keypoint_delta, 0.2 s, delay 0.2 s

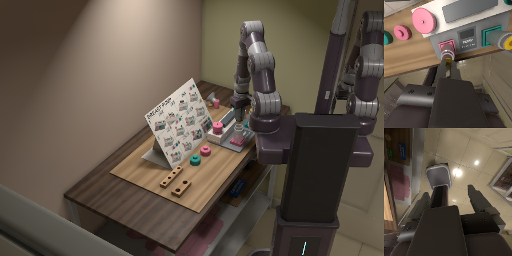R 694 1111 1684, 0 100 0, 100 0 -5, 94. L 234 1223 1797, 0 100 -1, 85 1 52, 13. Base. Camera 2250, 0 58 81, 100 0 0

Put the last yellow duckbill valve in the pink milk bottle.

R500500500500500500500500500 L498507496498500500505501505 B500500500
